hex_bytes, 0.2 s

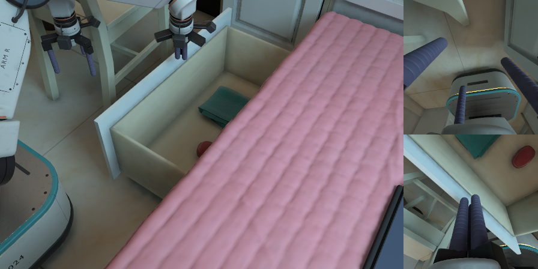R -45 760 950, -2 97 23, 82 15 -55, 8. L -372 794 935, 0 100 0, 82 0 -57, 116. Camera 1179, 2 77 64, 100 -2 0

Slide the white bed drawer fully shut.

88D5DD8658817EC804FFF800800800800800800000
